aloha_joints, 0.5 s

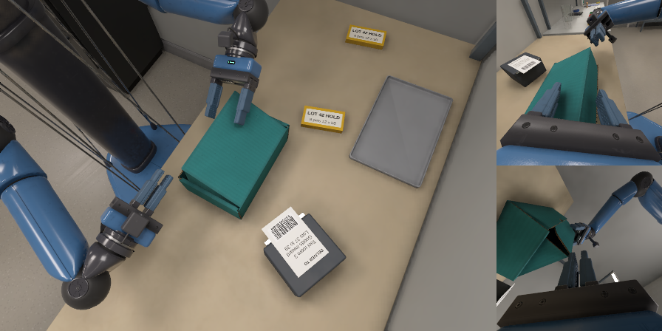R joints 22 7 71 85 -112 -63, 436 -139 146, 0 100 0, -78 0 63, 10. L joints 5 -2 95 65 -86 79, 462 49 125, 19 -89 -42, -96 -8 -26, 67. Torso joints 816. Base. Camera 712 -208 679, -24 30 -92, 86 50 -7
[0.093, -0.035, 1.664, 1.133, -1.493, 1.383, 0.71, 0.386, 0.128, 1.243, 1.490, -1.953, -1.108, 0.10, 0.816, 0.000, 0.000, 0.000]

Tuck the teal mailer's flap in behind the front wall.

[0.085, 0.013, 1.590, 1.079, -1.625, 1.639, 0.69, 0.381, 0.130, 1.247, 1.493, -1.948, -1.099, 0.10, 0.814, 0.000, 0.000, 0.000]
